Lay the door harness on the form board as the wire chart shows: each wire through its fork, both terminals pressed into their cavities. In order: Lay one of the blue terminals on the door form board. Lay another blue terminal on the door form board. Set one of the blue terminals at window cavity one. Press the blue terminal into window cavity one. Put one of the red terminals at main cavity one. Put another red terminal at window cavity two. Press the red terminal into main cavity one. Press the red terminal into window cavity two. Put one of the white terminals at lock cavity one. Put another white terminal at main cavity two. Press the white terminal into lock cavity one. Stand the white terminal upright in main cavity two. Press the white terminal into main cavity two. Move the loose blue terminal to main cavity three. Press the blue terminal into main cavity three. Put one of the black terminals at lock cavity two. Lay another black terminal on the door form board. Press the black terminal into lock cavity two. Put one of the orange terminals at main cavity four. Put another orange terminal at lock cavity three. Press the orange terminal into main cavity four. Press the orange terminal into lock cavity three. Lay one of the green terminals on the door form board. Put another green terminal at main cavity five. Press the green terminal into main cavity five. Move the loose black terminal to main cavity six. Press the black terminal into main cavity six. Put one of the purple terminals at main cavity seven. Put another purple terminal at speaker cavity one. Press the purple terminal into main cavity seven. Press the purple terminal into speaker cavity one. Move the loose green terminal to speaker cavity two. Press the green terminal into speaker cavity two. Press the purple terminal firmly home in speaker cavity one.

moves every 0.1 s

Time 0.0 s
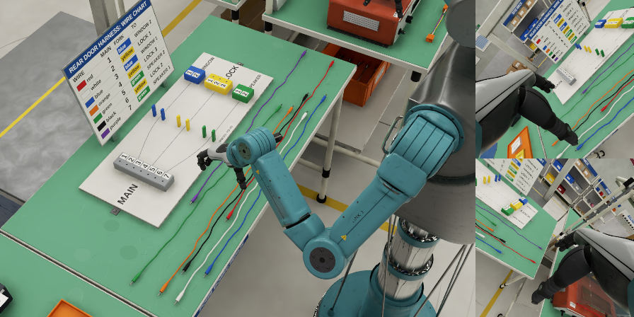C550 R611775636500600500419500559096t515488623i521606624m504606625e677763582 L489788479500600500581500441096t515512623i521394624m504394625e547772413

hold
B504500501
B513499504
B526499507
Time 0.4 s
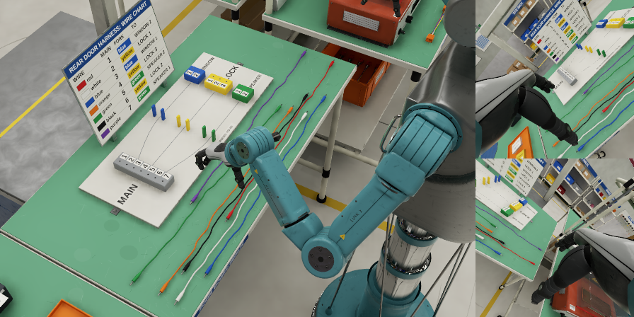C550 R608774637500600500419500558096t515488623i521606624m504606625e675763583 L487787480500600500581500441096t515512623i521394624m504394625e546772414

B538498511
B548498513
B556497515
B560497517
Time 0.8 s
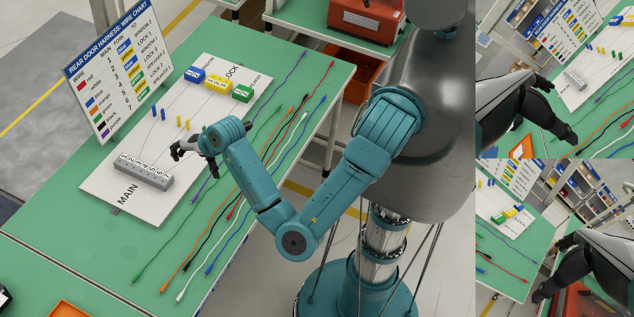C550 R583775650500600500416500555096t515488623i521606624m504606625e655763597 L469788488500600500583500445096t515512623i521394624m504394625e532772423

B562497518
B561498517
B557498516
B550498514
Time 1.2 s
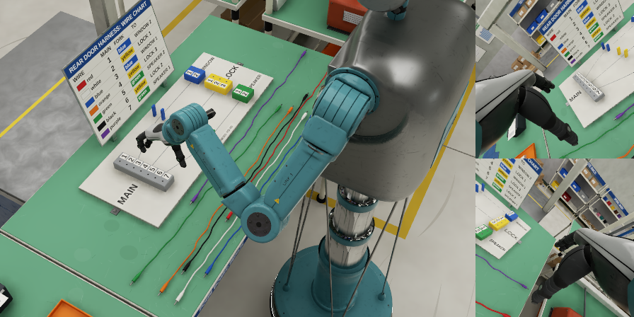C550 R553775664500600500414500550096t515488623i521606624m504606625e627763615 L447788497500600500586500449096t515512623i521394624m504394625e514772435

B541498512
B530498509
B517499505
hold
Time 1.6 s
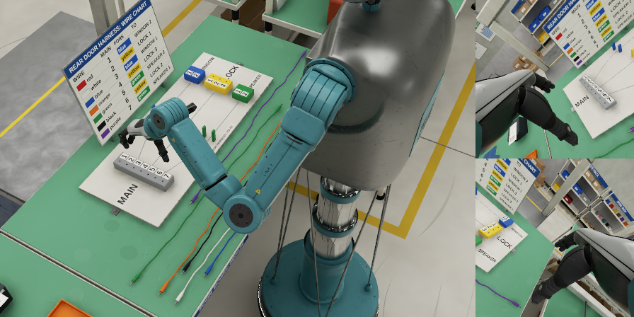C550 R540775670501600500412501548096t515488623i521606624m504606625e613763624 L438788500500600500587500451096t515512623i521394624m504394625e504772441

hold
hold
hold
hold
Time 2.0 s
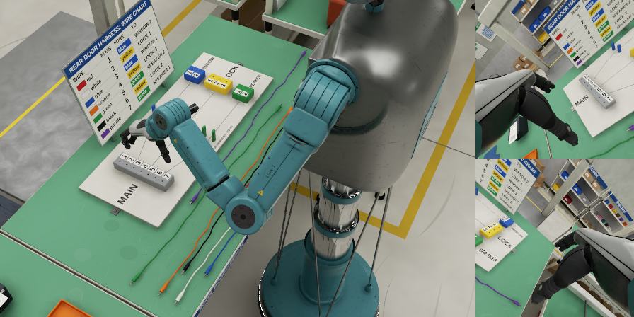C550 R541775670500600500413500548096t515488623i521606624m504606625e613763624 L439788499500600500587500451096t515512623i521394624m504394625e505772440

hold
hold
hold
Lm500503500
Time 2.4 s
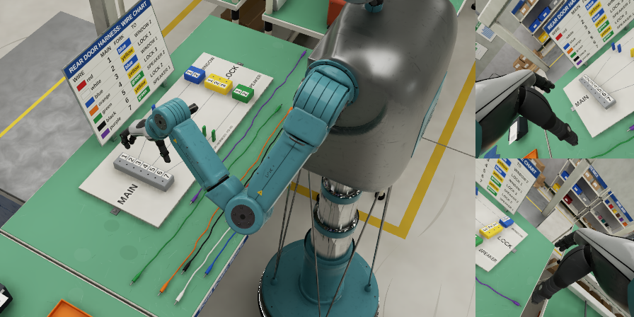C550 R541775669500600500412500548096t515488623i521606624m504606625e613763624 L439788499500600500587500451096t515512623i521394624m504394625e505772441

Li498500500m500520498
Li496500500m500547483
Li495500500m502555459
Lm502538454
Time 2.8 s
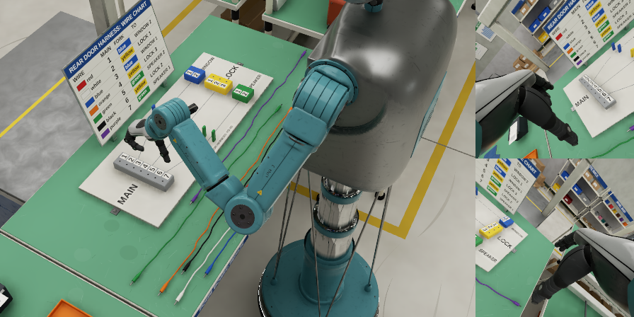C550 R541775670500600500412500548096t515488623i521606624m504606625e613763624 L439788499500600500587500451075t515512623i517395624m505450596e504772441

Li498500500m502515468
hold
hold
Lm500500499
Rm500497500
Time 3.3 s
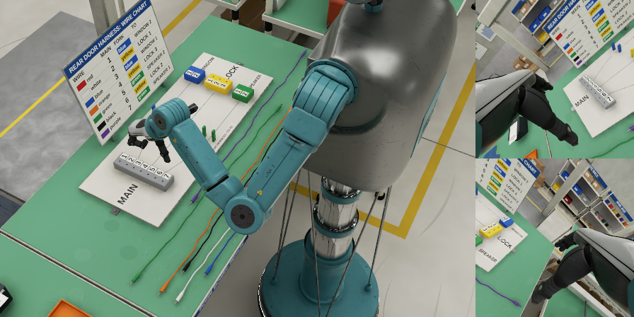C550 R541775670500600500412500548096t515488623i521606624m504606625e613763624 L439788499500600500587500451072t515512623i516395624m506457575e505772441

Ri498500500m500480498
Ri496500500m500453483
Ri495500500m502445459
Rm502462454
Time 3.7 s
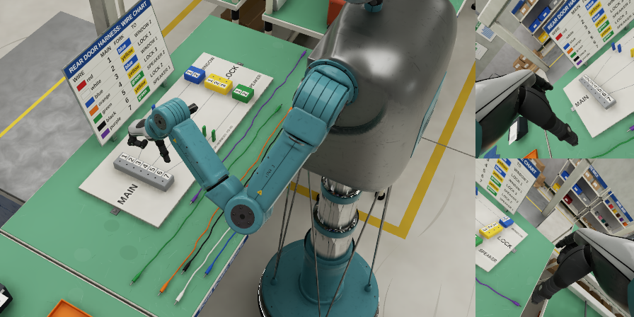C550 R541775670500600500412500548079t515488623i517606624m504558607e613763624 L439788499500600500587500451072t515512623i516394624m506456575e504772441

Ri498500500m502485468
hold
hold
R497507490503500500500t500501500i500499500 L504503500497499501500t500499500i500501500
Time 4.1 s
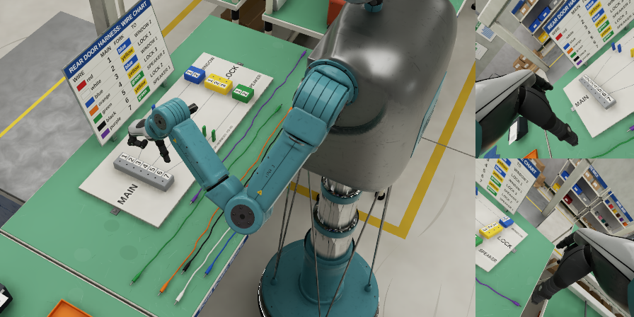C550 R541775670500600500412500548072t515488623i516605624m506543575e613763624 L439788499500600500587500451072t515512623i516394624m506456575e505772441

R494515480506499500500t500506501i500493501 L509505500494499501500t500494502i500506502
R493523471508498502500t500511501i500489501 L514506502490498501500t500489501i500511501
R492526466510497503500t500514500i499486497 L516506503488497501500t500486500i500515498
R490529462511498502500t500513495i500486491 L518507502488497501500t500489498i500512496
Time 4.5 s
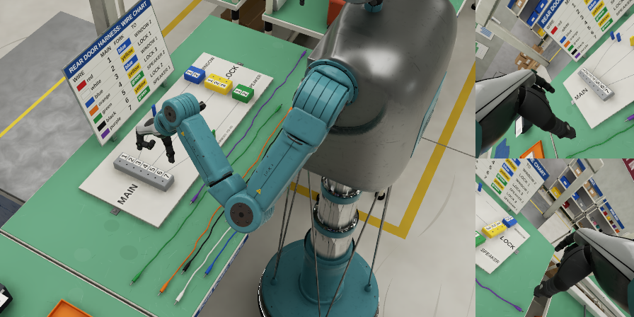C550 R538783659498599511411493546054t515499624i515593625m506543575e617770614 L444790500499599487589495454054t515501625i516407625m506456575e505772442

R489530459511499500500t500512489i500486484 L518510500488497502500t500491493i500510489
R487529457509500497500t500512484i501489486 L517514497490499504500t500489486i500511484
R485528455507501493500t500510487i501490492 L516517493493501505500t501489485i501510487
R484527455505503489500t501512493i501490498 L514521488496504507500t501490489i501510494
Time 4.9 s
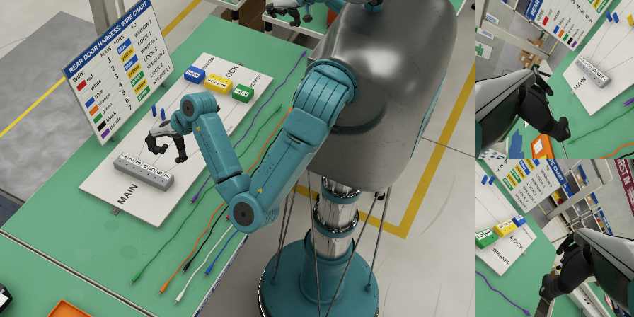C550 R533795642502597524411491545030t516515609i516576608m506543575e618777601 L451795498494596473590494457032t516486612i516423609m506456575e508774441

R484523458503504487500t501510497i501489500 L512523486499506508500t501488495i501510499
R489513473501503491500t501511499i501490500 L507515490i501512500
R496504490i501495500 L503505496500502502500t501490499i501505500
Rt501505500i501497500 Li501505500
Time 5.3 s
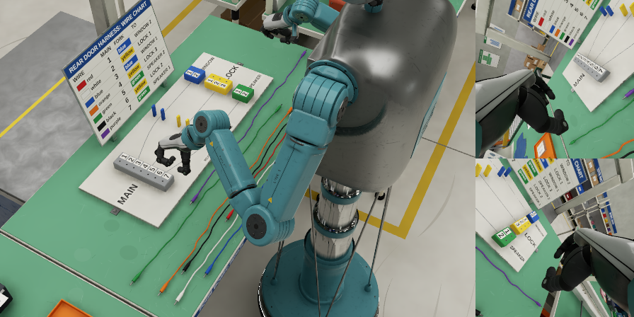C550 R529801630515595527412500548011t517528607i518564608m506543575e610781595 L454801494485595473588500452014t517474607i517435608m506457575e515773433

R501501502500500500500t501503500i500499500 L500500501500500500500t500495500
Rt500499499i501494498m500500498 Lt500501500i500503499
Rt500498500i500499500m500500499 Lt500497497i501509496m500500498
Rt500501500i500499500 Lt500499500i500501500m500500499
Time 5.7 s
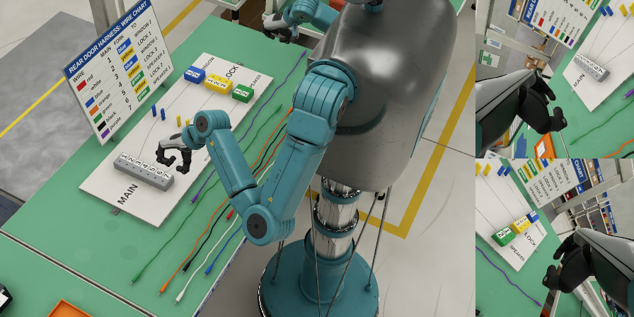C550 R529801630515595527412500548008t517529606i518560607m506543573e610781595 L454801494485595473588500452008t517471606i518439607m506457574e515773433

R500501500t501507497i501495497m500500499 Lt500497499i500503499
R500504500t500502500i500501500m500500501e497505496 L500504500t500499501i499496502m500500501e501504501
R500509500t500501501e497511495 L500510500e503512502
R500515500i499504502e498517497 L500516499e504519503
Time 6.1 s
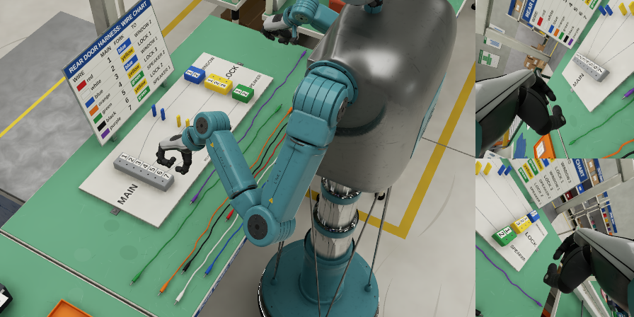C550 R529803630515595527412500548005t518532606i519561607m506543574e610783594 L454803494485595473588500452005t517468606i518439608m506457574e516775433

R500521500e499521497 L500521500e505524503
R500526500e500523496 L500526500e506526503
R500528500e500523497 L500527500e506526503
R500524500e499523498 L500525500e503524503
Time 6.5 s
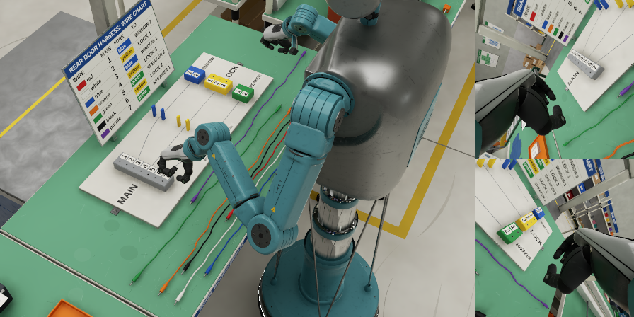C550 R529814630515595527412500548005t518532607i518562608m506543574e610793592 L454814494485595473588500452006t517468606i518438608m506457574e518786435

R500521500e498522499 L500522500e502524502
R500521500e498522500 L500521500e502523502
R500522500e499522500 L500521500e502523502
R500522500e498522499 L500521500e501523502
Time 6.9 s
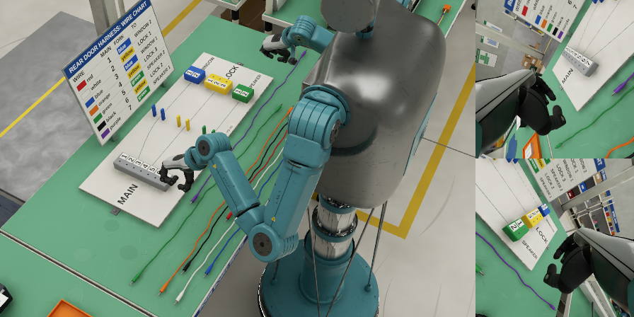C550 R529823630515595527412500548005t518532607i518562608m506543574e610802592 L454823494485595473588500452006t517468606i518438608m506457574e519796435

R500522500e498522499 L500523500e502524502
R500521500e498523499 L500522500e502524503
R500522500e499523499 L500522500e502524503
R500523500e499523499 L500522500e502524503
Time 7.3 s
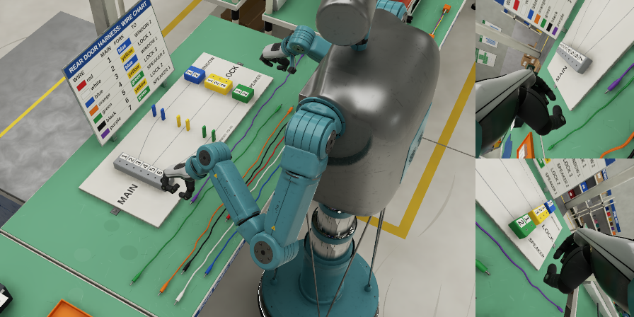C550 R529832630515595527412500548005t518532607i518562608m506543574e609812591 L454832494485595473588500452006t517468606i518438608m506457574e520806436

R500522500e498523499 L500522500e502524503
R500520500e497523499 L500520500e502524503
R500515500e496522501 L500515500e501524504
R500509500e497515500 L500509500e501517504
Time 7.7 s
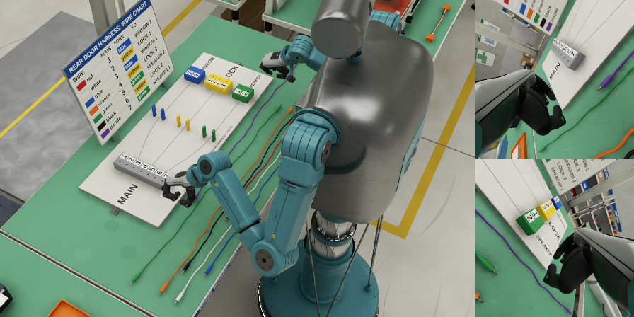C550 R529841630515595527412500548005t518532607i518562608m506543574e609821591 L454841494485595473588500452006t517468606i518438608m506457574e521816438

R500503500 Le502507503
hold
hold
hold
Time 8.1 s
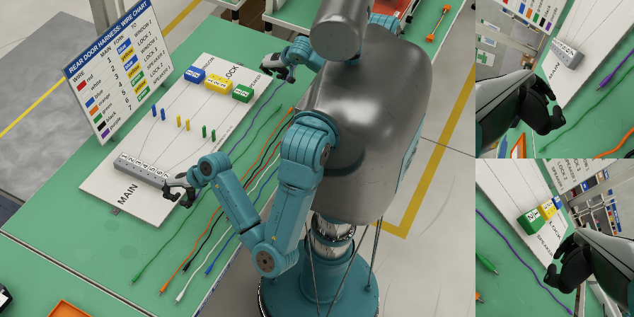C550 R529841630514595527412500548005t518532607i518562608m506543574e608823591 L454841494485595473588500452006t517468606i518438608m506457574e521818439

hold
R510503499501500500500 L506502490499500501500
R520505498 L512505480498499503500
R529506498502501500500 L518506472496498507500
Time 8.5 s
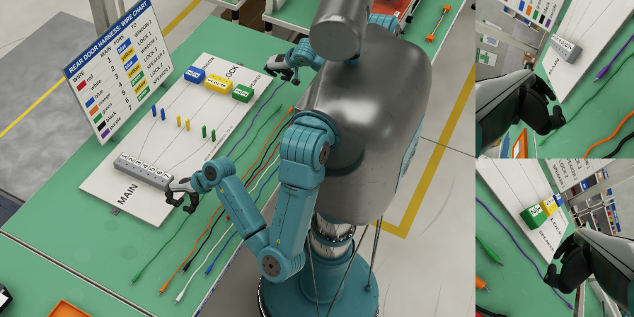C550 R534843630514595528412499548005t518532607i518562608m506543574e613822590 L457843488482594471588502453006t517468606i518438608m506457574e525817435

R532506498503501499500 L521507469494497509500
R535507498504500499500 L523508466493497510500
R537508497503500499500 L524508463493497510500
R540509497503500500500 L523509460495498507500
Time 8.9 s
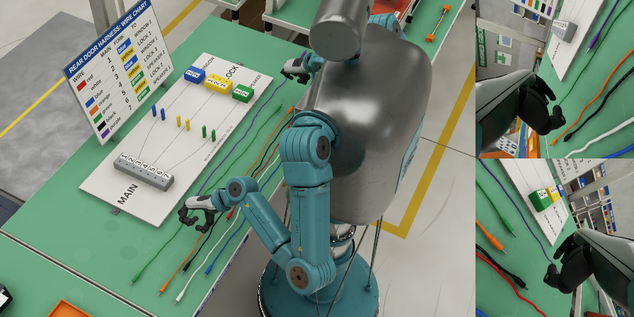C550 R550845629516593532413498549005t518532607i518562608m506543574e629817584 L467845473471588462589510456006t517468606i518438608m506457574e542810423

R541510497 L519510458
R541511498 L515512455501501499500
R541512498501501500500 L511512453504503495500e514450462
R542513498500501501500 L509512452506504492500e504444463
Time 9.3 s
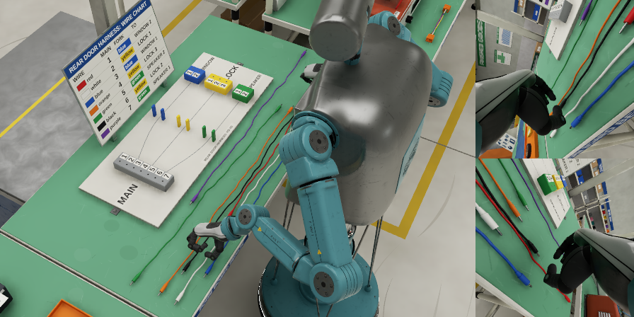C550 R567850628515593534413496549006t518532607i518562608m506543574e647805576 L473850455473590465588508454006t517468606i518438608m506457574e553793408

R540512498 L507511455506504491500
R526508499 L504507471504503494500
hold
R501501500500500500500
